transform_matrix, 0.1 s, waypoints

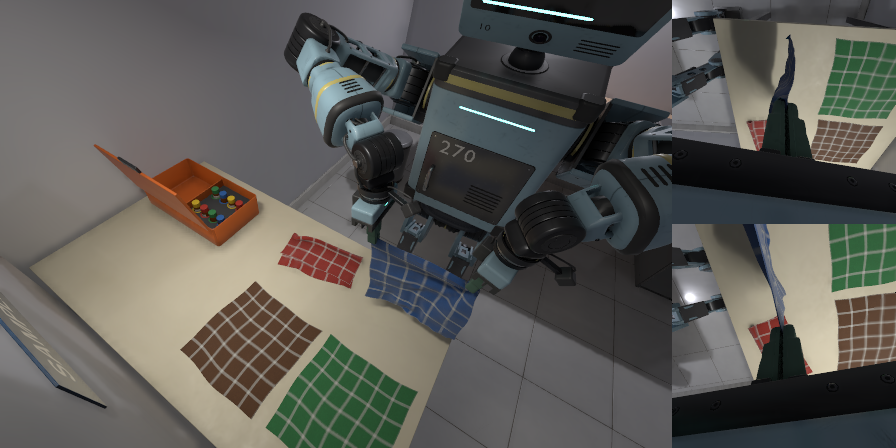R 426 -113 307, -1 13 -99, 100 1 -1, 2. L 423 113 313, -2 -13 -99, 98 -18 0, 2. Base. Camera 855 31 831, -58 -33 -74, -54 84 6
right matrix: -0.005 1.000 -0.008 0.426 0.992 0.006 0.128 -0.113 0.128 -0.007 -0.992 0.307; gripper: 0.002
left matrix: 0.177 0.984 -0.021 0.423 0.975 -0.178 -0.134 0.113 -0.136 0.003 -0.991 0.313; gripper: 0.002
base: 0.000 0.000 0.000

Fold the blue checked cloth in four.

right matrix: -0.005 1.000 -0.010 0.453 0.991 0.006 0.134 -0.112 0.134 -0.009 -0.991 0.289; gripper: 0.000
left matrix: 0.189 0.982 -0.020 0.451 0.973 -0.190 -0.131 0.112 -0.132 0.005 -0.991 0.294; gripper: 0.000
